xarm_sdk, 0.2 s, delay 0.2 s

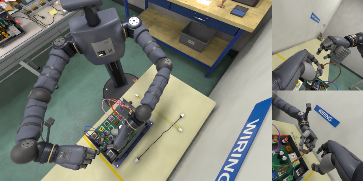R 697 -158 292, 12 30 -94, 41 85 33, 23, tips 15 20 124, 15 73 125, 7 44 74, -10 40 66, -22 40 59. L 661 -114 268, -27 -88 -40, -95 31 -5, 4, tips 16 -33 124, 16 -59 124, 7 -45 62, -10 -42 56, -22 -42 51. Base. Camera 762 62 862, -44 6 -90, 30 95 -8
right.set_servo_cartesian([696.6, -158.1, 292.2, 160.9, -1.2, 155.0])
right.set_gripper_position(205)
right.move_thumb(14.9, 20.2, 124.4)
right.move_index(15.0, 72.8, 125.2)
right.move_middle(6.7, 44.0, 73.7)
right.move_ring(-9.7, 40.2, 65.8)
right.move_little(-21.6, 39.6, 59.2)
left.set_servo_cartesian([660.6, -114.0, 268.3, -172.9, -66.3, -114.8])
left.set_gripper_position(39)
left.move_thumb(15.8, -32.6, 124.0)
left.move_index(15.8, -58.9, 124.5)
left.move_middle(6.7, -45.0, 62.4)
left.move_ring(-10.3, -42.5, 55.9)
left.move_little(-22.0, -41.9, 50.9)
base.move(0.0, 0.0, 0.0)

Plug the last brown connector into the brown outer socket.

right.set_servo_cartesian([699.8, -159.4, 295.8, 160.0, 0.3, 156.6])
right.set_gripper_position(206)
right.move_thumb(14.8, 20.3, 124.4)
right.move_index(14.7, 73.5, 125.3)
right.move_middle(6.6, 44.3, 73.0)
right.move_ring(-9.9, 40.2, 65.5)
right.move_little(-21.4, 39.6, 58.9)
left.set_servo_cartesian([660.1, -123.6, 264.7, -178.8, -69.9, -110.1])
left.set_gripper_position(0)
left.move_thumb(17.0, -41.6, 121.6)
left.move_index(16.7, -50.5, 121.1)
left.move_middle(6.7, -45.0, 62.3)
left.move_ring(-10.6, -42.0, 55.7)
left.move_little(-21.6, -41.9, 50.7)
